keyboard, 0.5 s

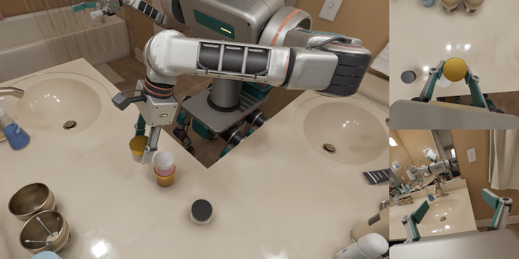R -496 402 1093, -65 7 -76, -76 8 65, 144. L -110 469 370, -26 95 -15, -49 0 87, 55. Camera 627, 4 72 69, 100 -6 0

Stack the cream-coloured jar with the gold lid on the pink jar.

L> d40 f23 w4 q5 x10
